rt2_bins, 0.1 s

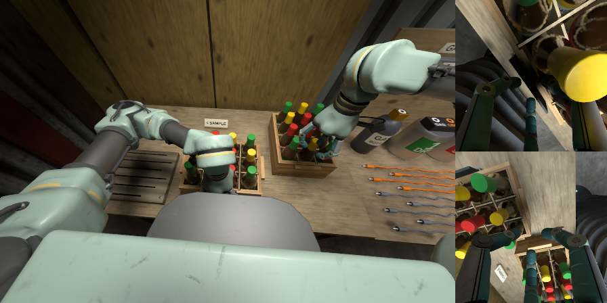R 398 -246 250, 0 0 -100, -71 71 0, 41, tips 0 -29 147, 25 14 146, -25 14 146. L 279 46 133, 2 1 -100, 100 0 2, 40, tips 0 28 147, 24 -14 146, -24 -14 147. Base. Camera 98 4 628, 57 4 -82, 7 -100 0

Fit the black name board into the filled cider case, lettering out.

0 128 128 128 128 128 128 181 128 128 128 128 128 128 128 128 128 130 128 139 128 128 129 184 128 128 128 128 128 128 128 128 128 128 128 128
